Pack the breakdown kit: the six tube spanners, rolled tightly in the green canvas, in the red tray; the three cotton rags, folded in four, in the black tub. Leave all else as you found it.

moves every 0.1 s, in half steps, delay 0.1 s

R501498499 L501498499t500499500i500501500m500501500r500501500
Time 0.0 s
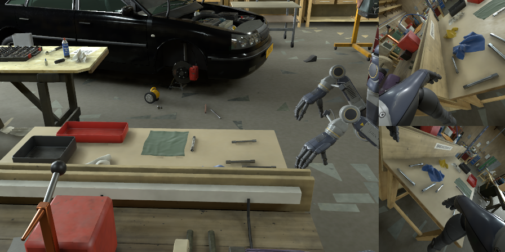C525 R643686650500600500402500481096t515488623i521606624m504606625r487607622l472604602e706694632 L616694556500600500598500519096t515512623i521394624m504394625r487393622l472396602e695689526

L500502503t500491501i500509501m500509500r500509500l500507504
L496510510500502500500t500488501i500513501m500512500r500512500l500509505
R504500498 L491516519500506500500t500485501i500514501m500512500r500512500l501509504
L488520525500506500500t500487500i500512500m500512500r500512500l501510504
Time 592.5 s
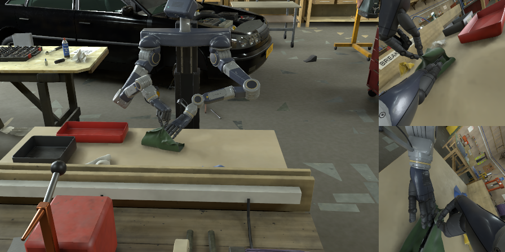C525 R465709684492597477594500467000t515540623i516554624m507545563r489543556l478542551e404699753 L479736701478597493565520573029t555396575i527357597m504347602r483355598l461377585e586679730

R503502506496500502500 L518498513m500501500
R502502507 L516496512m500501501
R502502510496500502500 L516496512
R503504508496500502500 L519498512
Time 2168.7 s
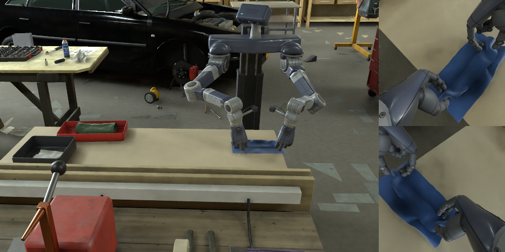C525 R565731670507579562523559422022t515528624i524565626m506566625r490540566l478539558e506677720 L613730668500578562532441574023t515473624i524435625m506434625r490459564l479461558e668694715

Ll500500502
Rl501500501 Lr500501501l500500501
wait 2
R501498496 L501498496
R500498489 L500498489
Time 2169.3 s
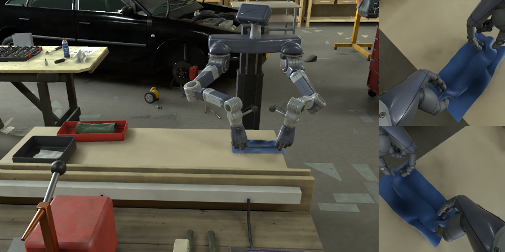C525 R565730670507578562523559422022t515528624i524566626m506566625r490540566l479539560e506677720 L613730667500578562532441574022t515472624i524435625m506434625r490460566l479461560e668694714

R499496483 L498498482
R499496477 L499498477
R499496477 L499496477
R499496477 L499496477
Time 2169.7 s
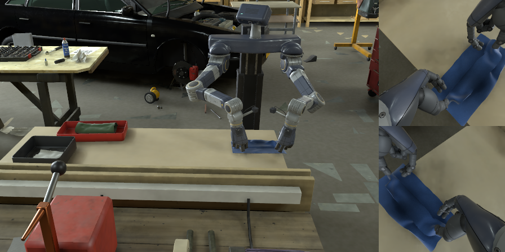C525 R565730665507578562523559423022t515528624i524566626m506566625r490540566l479539560e509675717 L613730662500578563532441574022t515472624i524435625m506434625r490460566l479461560e665691712

R499494477 L500494476
R496492478 L502492477
R496490478 L501490479
R495488479e518484489 L502490480
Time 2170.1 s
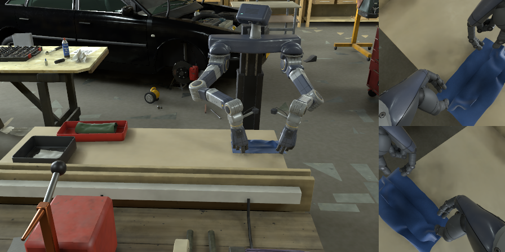C525 R564728659507578562523559423022t515528624i524566626m506566625r490540566l479539560e513674715 L613729657500578563532441574022t515472624i524435625m506434625r490460566l479461560e662687709

R495486482499498499500e517482488 L502488480497500500500
R495484485496498499500 L505486483494502500500
R498482490487496499500 L508480488487504502500
R497478494479492499500 L511476494479508502500e530500506
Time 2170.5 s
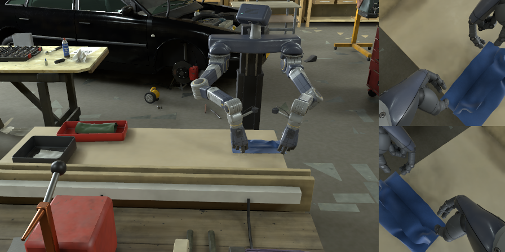C525 R563726655506581558525555421023t515528624i524566626m506566625r490540566l479539560e514671714 L614726652500581559534444576022t515472624i524435625m506434625r490460566l479461560e662684708

R496474502476492500500 L511474500476510502500
R496474504476492500500 L511474502475508504500
R497476503476492500500 L513476504475508504500
R499476504476492500500 L513476504478510504500
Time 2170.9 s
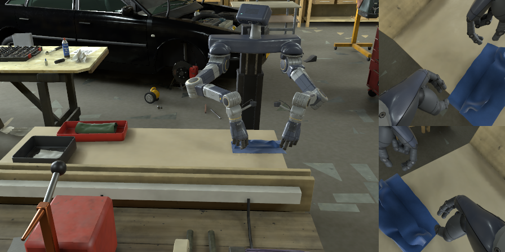C525 R562721654503590543530540414023t515528624i524566626m506566625r490540566l479539560e506670718 L616721651502591542540461583022t515472624i524435625m506434625r490460566l479461560e670687711

R500478511479494499500 L512476508480510504500
R501480517482496499500 L512478511482508502500
R504482520484500499500e477498517 L510482512485508502500
R505484524486502501500e479494514 L508484515487508502500
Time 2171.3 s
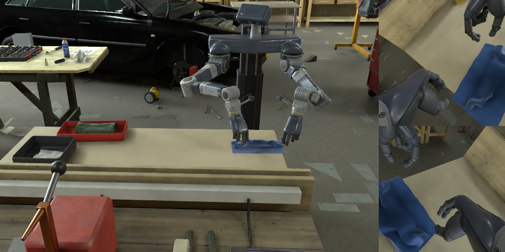C525 R563717657502596529533527410023t515528624i524566626m506566625r490540566l479539560e499671723 L619716652502596529547473584022t515472624i524435625m506434625r490460566l479461560e676690715

R507484525489502500500e483496512 L509486517489506503500
R507486525490500502500e483496512 L509486517490506502500
R508486524489500500500 L509486517490508502500
R507486525489502500500 L509486517489508500500
